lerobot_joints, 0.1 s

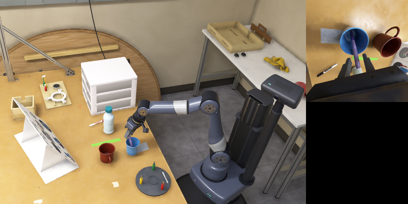R joints 44 25 76 0 60 31, 437 -365 113, 23 -23 -95, 95 27 17, 37. Torso joints 274. Base. Camera 1207 665 1407, -52 -58 -63, -79 61 9
{"j1.pos": 44.1, "j2.pos": 25.4, "j3.pos": 76.1, "j4.pos": -0.1, "j5.pos": 59.7, "j6.pos": 31.4, "grip.pos": 33, "t1.pos": 274.3, "forward.pos": 0.0, "left.pos": 0.0, "turn_left.pos": 0.0}

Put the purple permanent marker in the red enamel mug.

{"j1.pos": 44.0, "j2.pos": 25.3, "j3.pos": 76.1, "j4.pos": -0.2, "j5.pos": 59.8, "j6.pos": 31.5, "grip.pos": 0, "t1.pos": 274.3, "forward.pos": 0.0, "left.pos": 0.1, "turn_left.pos": 0.0}
